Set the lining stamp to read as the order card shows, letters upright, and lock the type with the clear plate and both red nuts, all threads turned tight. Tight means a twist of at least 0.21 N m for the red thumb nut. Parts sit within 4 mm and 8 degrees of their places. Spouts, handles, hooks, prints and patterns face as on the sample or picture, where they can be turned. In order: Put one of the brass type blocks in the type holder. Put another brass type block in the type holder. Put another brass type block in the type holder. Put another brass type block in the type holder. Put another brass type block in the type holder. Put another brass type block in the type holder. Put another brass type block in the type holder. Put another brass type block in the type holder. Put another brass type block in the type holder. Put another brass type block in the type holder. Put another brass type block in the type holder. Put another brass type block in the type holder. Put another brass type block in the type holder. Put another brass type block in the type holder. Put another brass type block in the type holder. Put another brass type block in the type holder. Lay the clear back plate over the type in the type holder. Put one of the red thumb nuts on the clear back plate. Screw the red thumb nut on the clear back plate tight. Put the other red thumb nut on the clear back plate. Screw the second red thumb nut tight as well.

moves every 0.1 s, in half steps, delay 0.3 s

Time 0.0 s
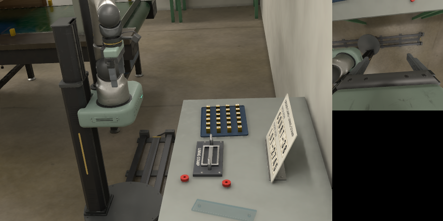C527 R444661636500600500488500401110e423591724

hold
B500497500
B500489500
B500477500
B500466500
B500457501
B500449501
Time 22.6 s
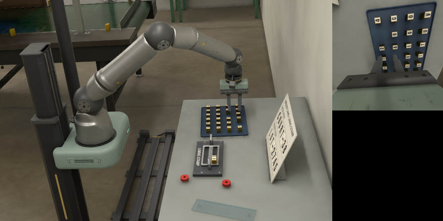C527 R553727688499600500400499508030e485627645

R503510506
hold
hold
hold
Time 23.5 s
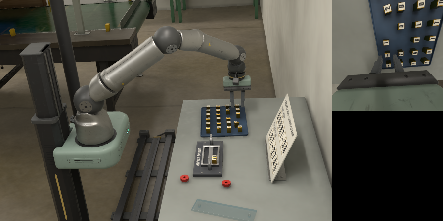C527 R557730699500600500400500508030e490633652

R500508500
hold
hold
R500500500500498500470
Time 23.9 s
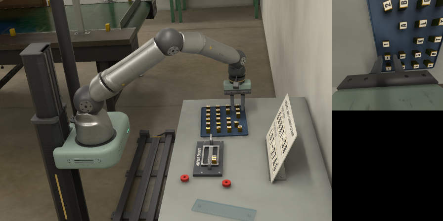C527 R557735699500600500400500508030e491635652

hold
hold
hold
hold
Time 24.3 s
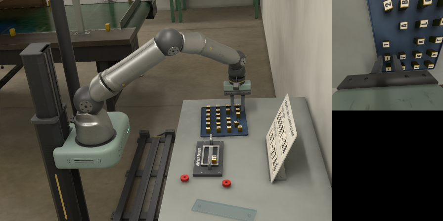C527 R557735699500600500400500507015e491636652

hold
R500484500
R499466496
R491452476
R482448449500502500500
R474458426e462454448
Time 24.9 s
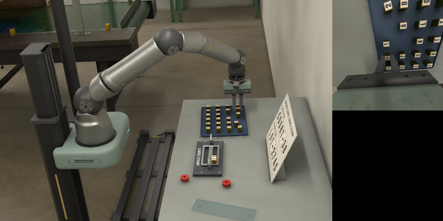C527 R557733699500600500400500507015e491635652

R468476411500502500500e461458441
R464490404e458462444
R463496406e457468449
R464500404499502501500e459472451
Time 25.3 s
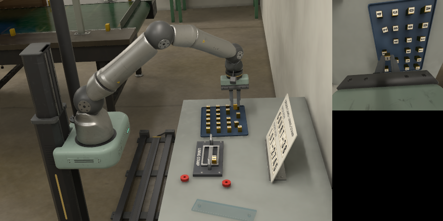C527 R552724686500600500400500508015e484626645

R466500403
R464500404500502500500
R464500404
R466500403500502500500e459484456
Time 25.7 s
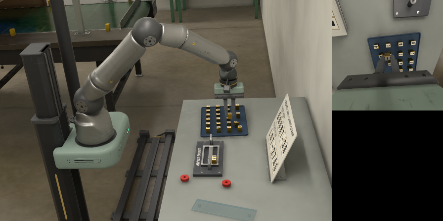C527 R545723667500600500400500509015e475618633

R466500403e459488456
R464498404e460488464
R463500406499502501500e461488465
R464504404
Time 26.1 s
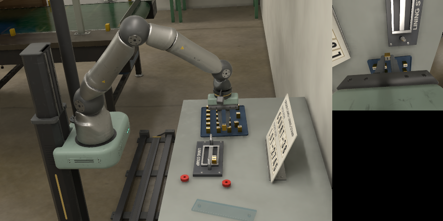C527 R536723643500600500401500511015e465614624

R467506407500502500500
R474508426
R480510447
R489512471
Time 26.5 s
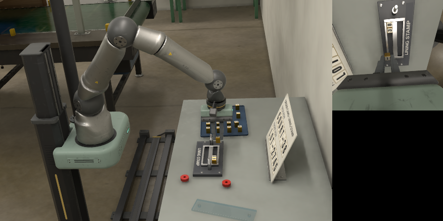C527 R528723622500600500401500512015e457611616

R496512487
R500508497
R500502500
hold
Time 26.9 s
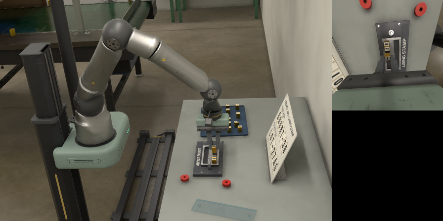C527 R524726611500600500401500513015e453611611

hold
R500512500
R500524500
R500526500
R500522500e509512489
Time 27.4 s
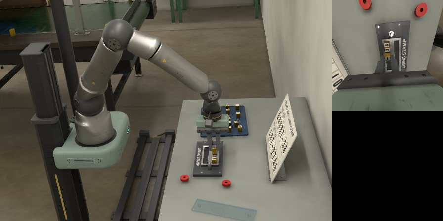C527 R524726611500600500401500513015e453612611

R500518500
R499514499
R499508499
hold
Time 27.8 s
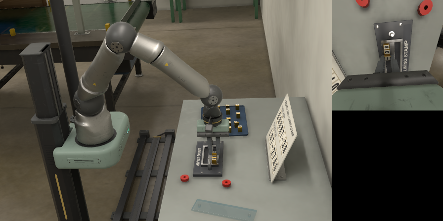C527 R524732611500600500401500513015e456614609

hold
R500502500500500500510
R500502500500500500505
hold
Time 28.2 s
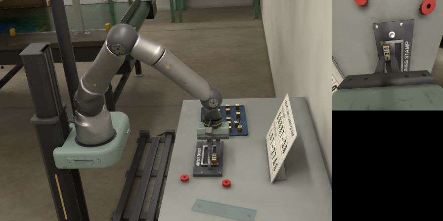C527 R524733611500600500401500513015e456615609

hold
R501490501
R501474501
R500462514
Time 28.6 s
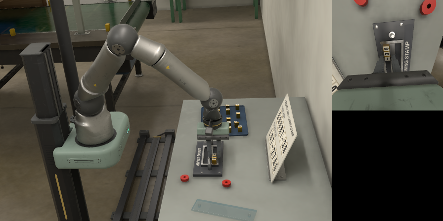C527 R524734611500600500401500513020e457615609

R499456542
R498462571500498500510
R499476592e500482538
R500490602500498500500e509490536
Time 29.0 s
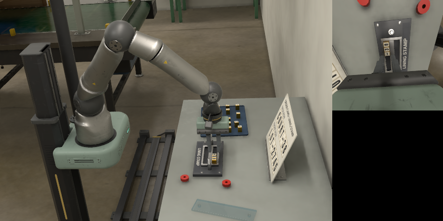C527 R524728614500600500401500513020e454613611

R500496605
R499498606500498500500
R499500606
R500500605501498501500e523502536
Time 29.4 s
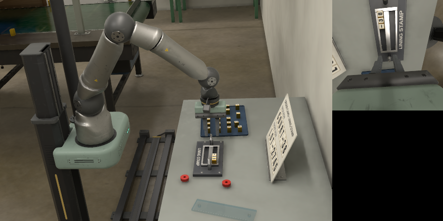C527 R524723634500600500401500511030e454608619

R500500605e525506535
R500506605500498500500e529508539
R499512606500496500500
R499520589
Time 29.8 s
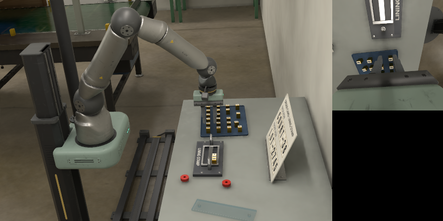C527 R524723655500600500400500510030e459607629

R500528564
R500528538
R501522516
R500512503
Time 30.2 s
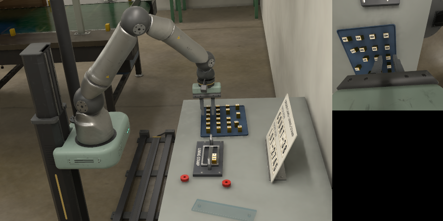C527 R524726679500600500400500508030e466610639

R500504500
hold
hold
hold
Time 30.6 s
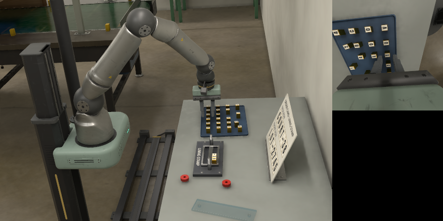C527 R524730683500600500400500508030e470612641

R500514500
R500526500
R500524500
R500514500
R500508500
hold
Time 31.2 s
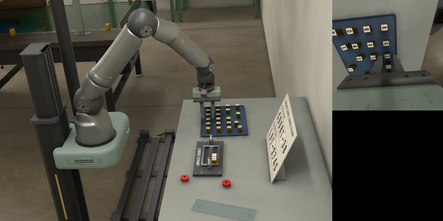C527 R524733683500600500400500508030e471614642

hold
R500498500500500500470
hold
R500500500
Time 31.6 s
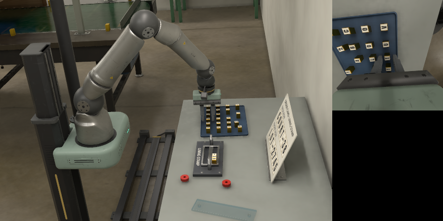C527 R524735683500600500400500508030e472614642

hold
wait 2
R500484500e492494491
R502466496e482486487
R501444477e464474482
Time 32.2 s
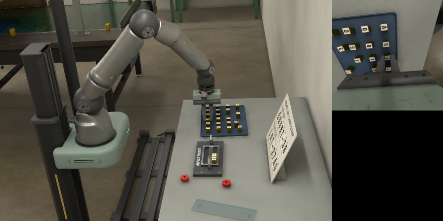C527 R524735683500600500400500508015e472614642

R500432456e450466476
R500442431500502500500e450470468
R502466410e459480462
R503484398500502500500e466488461
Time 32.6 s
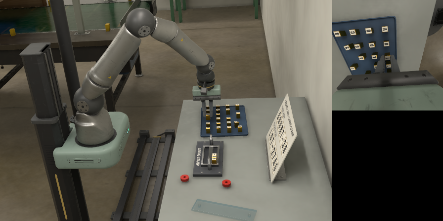C527 R524728681500600500400500508015e468611640

R501494397e473494460
R501498397500502500500e477498461
R501500397e480500461
R501500397500502500500e483504461
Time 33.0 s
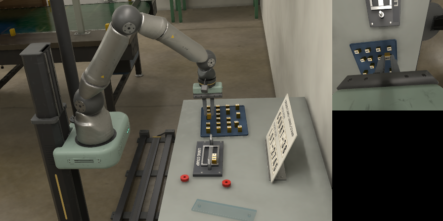C527 R524719662500600500400500509015e458606632

R501502397e485506461
R501508397497502500500e490510460
R503516401497504500500
R502526424
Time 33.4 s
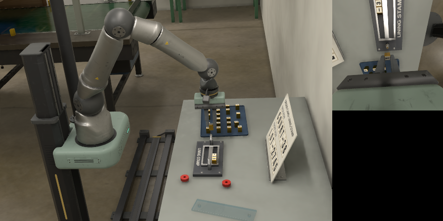C527 R524719642500600501401500510015e453606623

R500530450
R499526476500500500500
R502516493
R500508500
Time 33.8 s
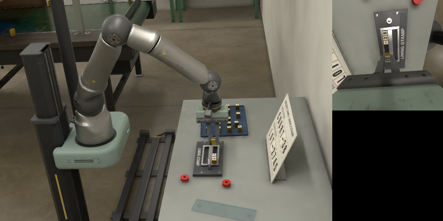C527 R525722618500600500401500513015e453609614

hold
hold
hold
R500512500
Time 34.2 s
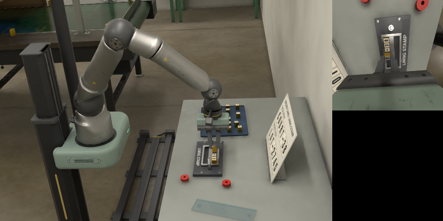C527 R525726615500600500401500513015e454611612

R500524500
R500526500
R500522500
R499518499
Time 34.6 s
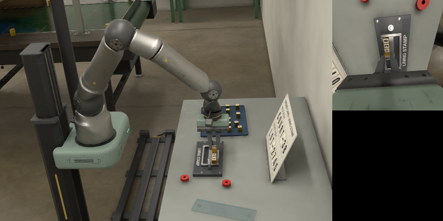C527 R525728615500600500401500513015e455612612

R501514499
R500506500
hold
hold
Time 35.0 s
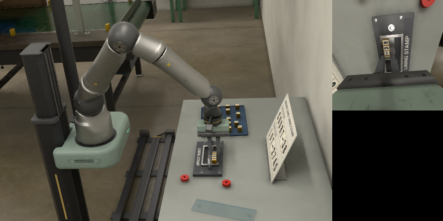C527 R525733615500600500401500513015e457614611

R500500500
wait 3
R500500500500500500510
R500500500500500500505
hold
hold
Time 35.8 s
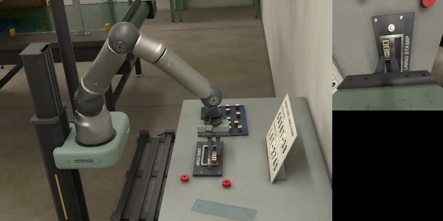C527 R525733615500600500401500513015e457614611

R500496500
R500482500
R501468507
R501456524
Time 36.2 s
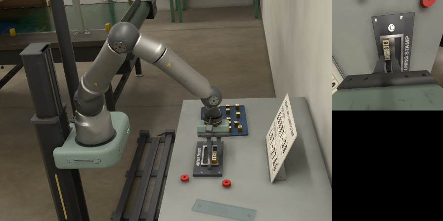C527 R525733615500600500401500513020e457614611

R500456550500500500510
R501472576500498500500
R502488595e509488536
R500498599e513494534
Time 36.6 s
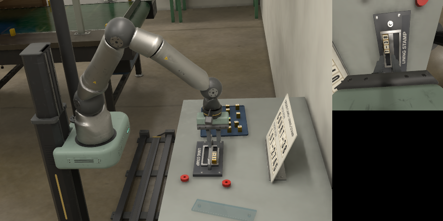C527 R525727617500600500401500513020e455611614

R500500599500498500500e516496537
R500500602e517498539
R500500602e520498539
R500500599500498500500e523502539
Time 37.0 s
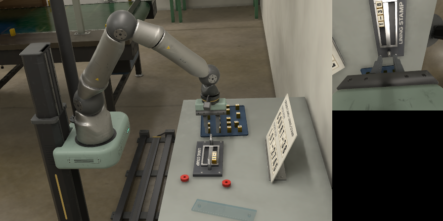C527 R525723639500600500401500512030e456608622

R502500598
R500500599
R500500599500498500500
R500502599
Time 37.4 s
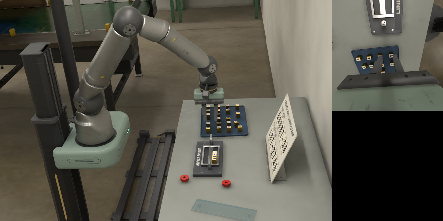C527 R525723662500600499401500510030e460607631

R500504599501498499500e530516538
R502512598
R502520586501498501500
R501526562
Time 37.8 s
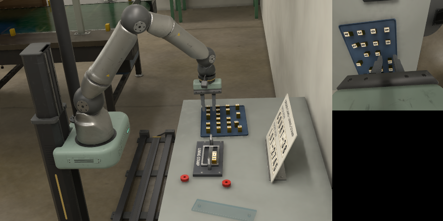C527 R525723681500600499400500509030e466609642

R500528535
R500522514
R498514504
hold
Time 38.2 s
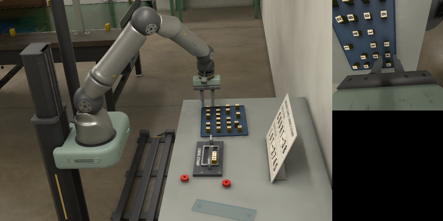C527 R525728701500600500400500508030e473614650

hold
hold
R500514500
R500526500
R500524500
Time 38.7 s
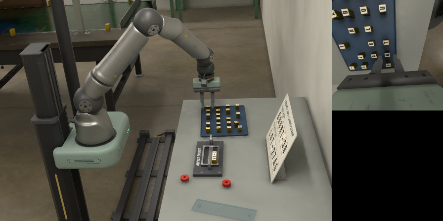C527 R525730702500600500400500508030e475616652

R500516500
hold
hold
R500500500500500500470
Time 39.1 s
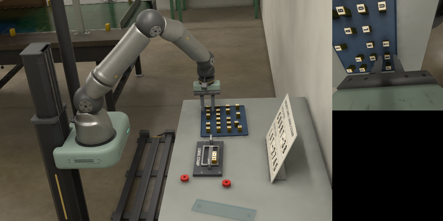C527 R525734702500600500400500508030e477617653

hold
hold
hold
hold
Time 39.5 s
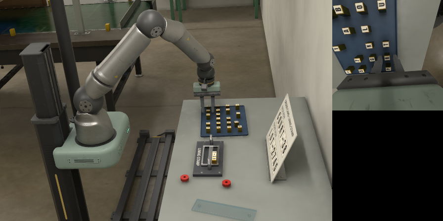C527 R525735702500600500400500508022e477618653

hold
R500482500
R500462494e482484487
R499442476e468472472
R501432452e454462463
R501442425500502500500e453464456
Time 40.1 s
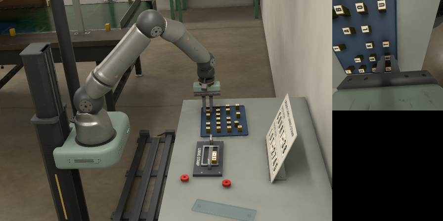C527 R525734702500600500400500508015e476617653

R501466405e457472452
R500486395500502500500e463480452
R499494394e467486454
R500498392500502500500e470490457
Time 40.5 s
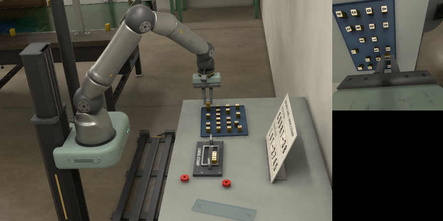C527 R525721692500600500400500508015e468610645

R500500392e474494458
R500500392500502500500e476496460
R500500392e477498461
R500500392499502501500e480500461
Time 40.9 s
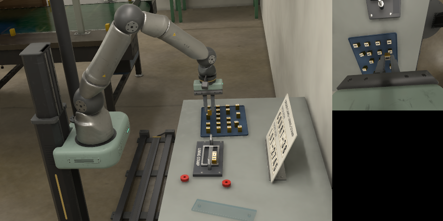C527 R525719668500600500400500510015e460606635

R501502394497502500500e483504461
R500508395499502499500
R500514398500502500500
R501524419
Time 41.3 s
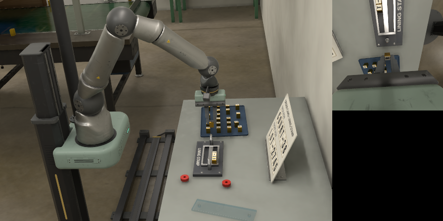C527 R525719646500600501401500511015e455606626

R501532446
R501526472
R499516490
R499508501
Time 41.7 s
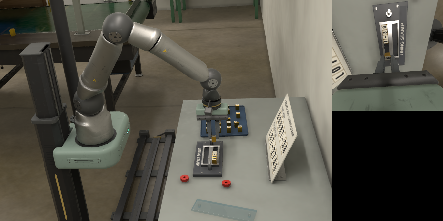C527 R525722622500600500401500512015e453609617

hold
hold
hold
R501512499
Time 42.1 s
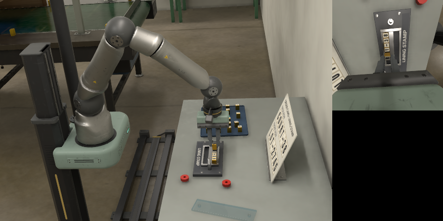C527 R525726618500600500401500512015e455611615

R501524499
R500526500e512512489
R499522501e509510489
R499518499
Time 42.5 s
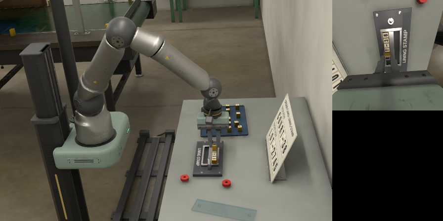C527 R525728618500600500401500512015e456611615

R500514497
R500508500
hold
hold
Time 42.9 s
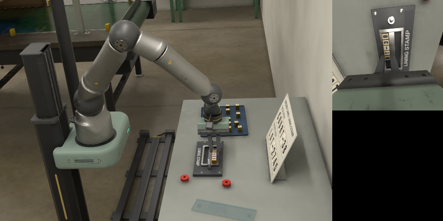C527 R525733618500600500401500512015e458613613

R500502500500502500510
R500502500500502500505
hold
hold
R500490500
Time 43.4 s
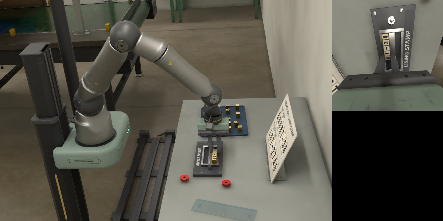C527 R525733618500600500401500513025e459614613

R500476500
R500460514500498500500
R499448537
R498452562500498500510
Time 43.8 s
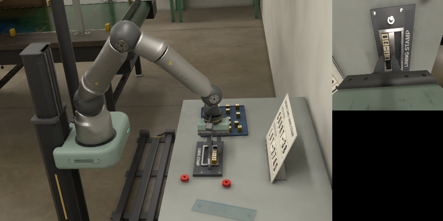C527 R525733618500600500401500513020e458613613

R496468586e493480537
R496484600500498500500
R496494600
R496500603500498500500
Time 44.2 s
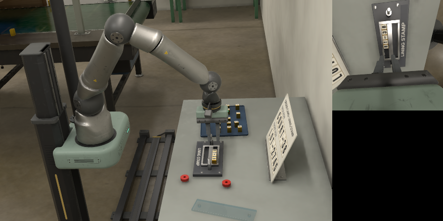C527 R525723626500600500401500512025e454608619

R496502603500496500500e519500534
R496508600
R496518598501498501500
R496528583
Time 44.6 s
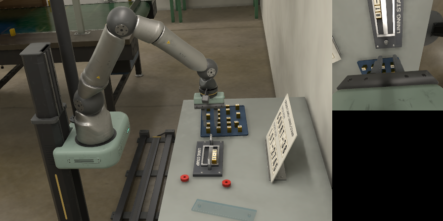C527 R524721649500600499401501510030e456606628

R499536554501498499500
R499534528
R500524511
R500514503
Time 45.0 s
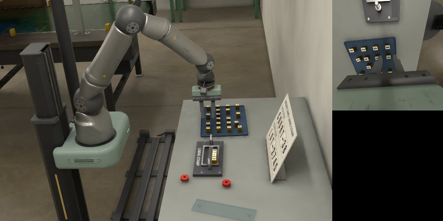C527 R523724668500600500400500509030e463608636

hold
hold
hold
hold
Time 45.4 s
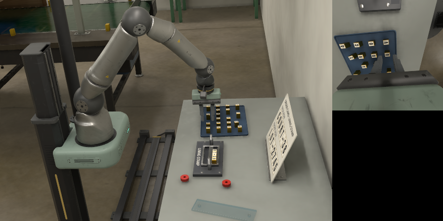C527 R523730674501600500400501508030e467610638

R499514499
R500526497
R500524500e517514495
R500516500
hold
